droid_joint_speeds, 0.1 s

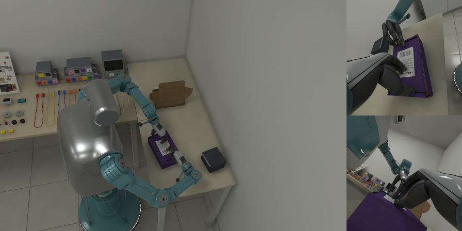R joints 40 27 -43 61 142 -86 -99, 427 -85 904, -24 84 -49, -2 50 87, 28, tips 16 22 125, 21 65 126, 4 65 125. L joints 73 34 -86 115 57 -64 25, 405 44 889, -8 13 -99, -53 84 15, 53, tips 16 -14 125, 21 -82 125, 4 -82 125. Torso joints 315. Base. Camera -21 -885 2387, 31 55 -78, 90 -42 6

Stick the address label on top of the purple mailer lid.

[0.00, 0.15, 0.10, 0.00, 0.05, -0.17, 0.05, 0.76, 0.000, 0.000, 0.000, 0.000, 0.000, 0.000, 0.000, 0.000, 0.000, 0.00, 0.00, 0.00, 0.00, 0.00, 0.00, 0.00, 0.43, 0.000, 0.000, 0.000, 0.000, 0.010, -0.002, 0.000, 0.000, 0.000, 0.001, 0.000, 0.000, 0.00]
